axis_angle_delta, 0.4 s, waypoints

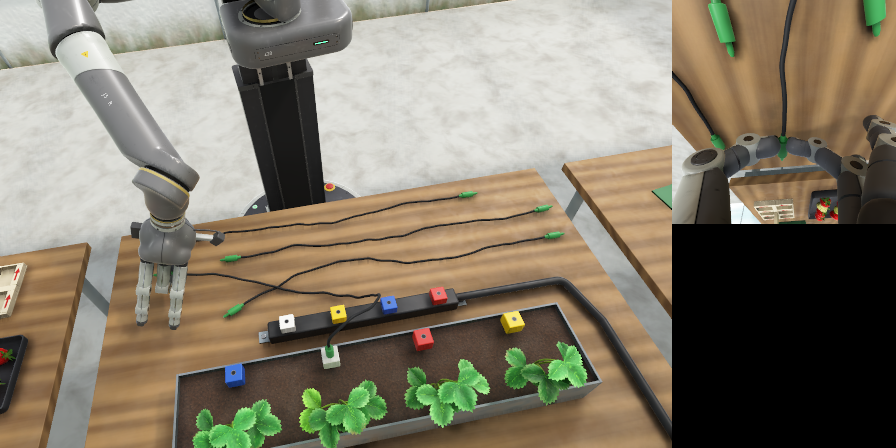R 508 -361 862, -3 -31 -95, 97 -25 5, 5, tips 0 -17 157, 30 108 169, 0 12 160, -30 104 172. Base. Camera 1091 -137 1621, -61 15 -78, 30 95 -5

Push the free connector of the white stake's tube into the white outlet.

position: 0.0 0.1 0.6; rotation: 0.14 0.99 -0.07 0.2; gripper: 0.0; thumb: 0.0 0.9 -0.5; index: 0.0 -1.3 0.6; middle: 0.0 -1.4 -0.8; ring: 0.0 -0.8 0.5
base: 0.0 0.0 0.0
